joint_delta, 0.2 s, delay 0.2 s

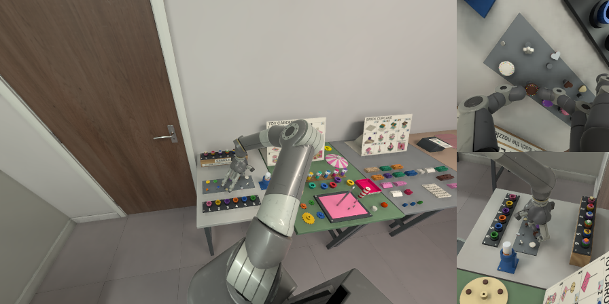R joints 67 54 46 99 -62 58 -122, 528 -299 26, -1 5 -100, -28 96 5, 19, tips 0 -24 157, 30 118 162, 0 18 160, -30 120 161. Torso joints 749. Camera 12 110 826, 63 -41 -66, -54 -84 0

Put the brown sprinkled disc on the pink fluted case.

R499432527588518476557497t500502500i500498501m500498499r500499500
